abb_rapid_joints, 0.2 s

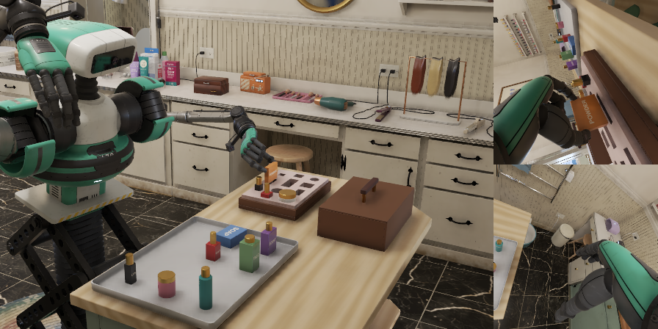R joints 135 62 -71 90 -98 111 -145, 464 -354 429, 0 0 -100, 98 -21 0, 96, tips 15 -12 123, 21 106 124, 4 106 125, -13 107 122, -28 104 102. L joints 122 143 -110 129 126 -52 -131, 352 437 97, 86 14 -50, -17 99 -1, 38, tips 15 -11 124, 15 -82 125, 6 -45 63, -10 -43 56, -22 -42 51. Torso joints 209. Base. Camera 1370 -953 691, -59 74 -32, 78 63 1
T_ROB_R: MoveAbsJ [134.6,61.8,-71.2,89.5,-97.7,110.9,-145.1], vmax, fine, tool0;
T_ROB_R: g_MoveTo 96.0;
T_ROB_R: Set_thumb [15.0,-12.0,123.1];
T_ROB_R: Set_index [21.1,105.6,124.2];
T_ROB_R: Set_middle [4.0,106.3,125.3];
T_ROB_R: Set_ring [-12.5,106.7,121.6];
T_ROB_R: Set_little [-28.1,104.4,102.2];
T_ROB_L: MoveAbsJ [122.2,142.7,-110.4,128.7,126.3,-51.6,-131.2], vmax, fine, tool0;
T_ROB_L: g_MoveTo 37.8;
T_ROB_L: Set_thumb [15.2,-10.8,124.3];
T_ROB_L: Set_index [15.2,-82.1,125.5];
T_ROB_L: Set_middle [6.2,-45.0,62.5];
T_ROB_L: Set_ring [-10.4,-42.6,55.9];
T_ROB_L: Set_little [-21.9,-41.6,51.0];
Set_torso [209.5];
Set_base [0.0,0.0,0.0];

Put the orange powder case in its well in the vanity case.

T_ROB_R: MoveAbsJ [134.4,62.0,-71.2,89.7,-97.7,110.7,-145.0], vmax, fine, tool0;
T_ROB_L: MoveAbsJ [121.1,142.5,-111.6,128.2,127.2,-50.4,-133.3], vmax, fine, tool0;
T_ROB_L: g_MoveTo 22.6;
T_ROB_L: Set_thumb [16.2,-30.8,121.3];
T_ROB_L: Set_index [17.2,-62.1,122.5];
T_ROB_L: Set_middle [6.2,-44.8,63.2];
T_ROB_L: Set_ring [-10.6,-42.4,55.8];
T_ROB_L: Set_little [-21.2,-40.7,51.8];
Set_torso [210.4];
